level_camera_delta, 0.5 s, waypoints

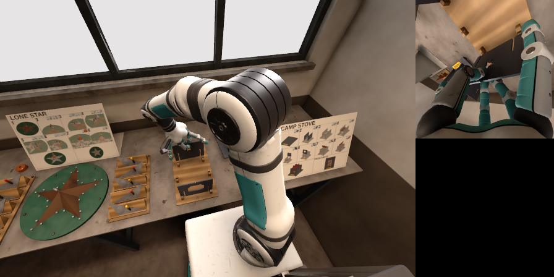R -93 584 457, 38 92 9, -22 0 97, 1, tips 0 -7 145, 94 -31 143, 5 7 146, -7 8 143, -89 -29 145. Base. Camera 750, 0 76 65, 100 0 0

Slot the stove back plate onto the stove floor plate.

R540440540500500499506t500520485i495501502m488481483r510487489l500500500 B500500500
